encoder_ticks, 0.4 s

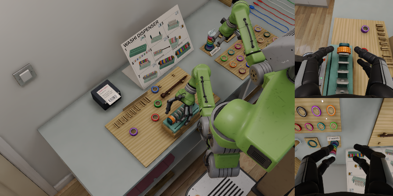R joints 26 -4 60 63 56 -132 -65, 541 -388 207, 28 0 -96, 0 100 0, 50, tips 18 -33 147, 18 33 147, -18 33 147, -18 -33 147. L joints -40 -10 71 28 83 152 -28, 418 82 116, -1 66 -75, 100 4 3, 51, tips 18 33 147, 18 -33 147, -18 -66 147, -18 46 147. Torso joints 777. Base. Camera -86 640 1462, 42 -33 -84, -68 -74 -5
2343,2006,2730,2765,2682,545,1309,50,18,-33,147,18,33,147,-18,33,147,-18,-33,147,1596,1932,2857,2366,2988,3778,1729,51,18,33,147,18,-33,147,-18,-66,147,-18,46,147,777,0,0,2048

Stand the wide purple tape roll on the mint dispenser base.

2343,2019,2694,2793,2687,538,1315,50,18,-33,147,18,33,147,-18,33,147,-18,-33,147,1666,1789,2970,2544,3031,3770,1883,50,18,33,147,18,-33,147,-18,-65,147,-18,46,147,781,0,0,2048
